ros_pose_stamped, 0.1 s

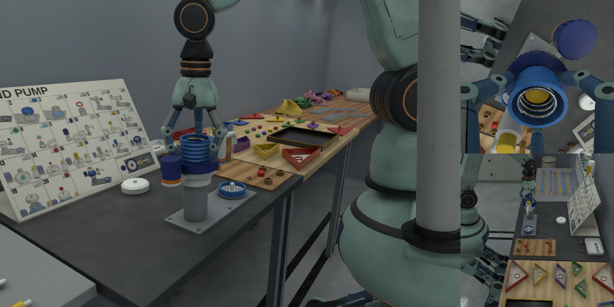R 328 184 168, 0 0 -100, 100 3 0, 68, tips 0 -42 147, 37 22 147, -36 21 147. Base. Camera -79 701 376, 50 -81 -31, -84 -54 4
pose: {position: {x: 0.3275, y: 0.1842, z: 0.1682}, orientation: {x: -0.697, y: -0.717, z: 0.001, w: 0.000}}
gripper: {position: 0.0683}
thumb: {thumb_x: 0.0000, thumb_y: -0.0423, thumb_z: 0.1468}
index: {index_x: 0.0369, index_y: 0.0215, index_z: 0.1466}
middle: {middle_x: -0.0358, middle_y: 0.0208, middle_z: 0.1466}
base: {forward: 0.0000, left: 0.0000, turn_left: 0.000}

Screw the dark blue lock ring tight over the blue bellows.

pose: {position: {x: 0.3268, y: 0.1849, z: 0.1602}, orientation: {x: -0.639, y: -0.769, z: 0.001, w: 0.000}}
gripper: {position: 0.0687}
thumb: {thumb_x: 0.0000, thumb_y: -0.0421, thumb_z: 0.1470}
index: {index_x: 0.0366, index_y: 0.0213, index_z: 0.1465}
middle: {middle_x: -0.0361, middle_y: 0.0211, middle_z: 0.1467}
base: {forward: -0.0001, left: 0.0000, turn_left: 0.000}
